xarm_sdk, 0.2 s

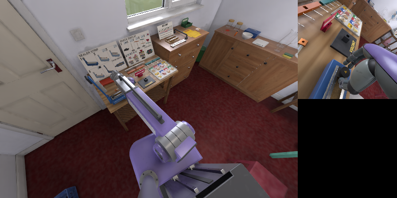R 676 24 87, 1 1 -100, 12 -99 -1, 33, tips 15 24 122, 23 72 123, 6 72 123, -9 31 78, -18 32 70. Base. Camera 20 142 831, 49 -23 -84, -43 -90 0
arm.set_servo_cartesian([676.3, 24.3, 87.2, -179.5, -0.5, 6.9])
arm.set_gripper_position(305)
arm.move_thumb(14.5, 23.6, 121.5)
arm.move_index(23.3, 71.9, 123.0)
arm.move_middle(5.8, 72.1, 122.9)
arm.move_ring(-8.8, 31.3, 78.4)
arm.move_little(-18.0, 32.0, 70.1)
base.move(0.0, 0.0, 0.0)

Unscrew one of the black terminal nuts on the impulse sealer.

arm.set_servo_cartesian([676.5, 24.4, 87.4, -179.9, 0.1, -23.1])
arm.set_gripper_position(231)
arm.move_thumb(14.5, 27.6, 121.5)
arm.move_index(23.3, 67.0, 123.0)
arm.move_middle(6.8, 67.1, 122.9)
arm.move_ring(-9.2, 31.4, 77.1)
arm.move_little(-17.5, 32.2, 70.6)
base.move(-0.1, -0.1, 0.0)
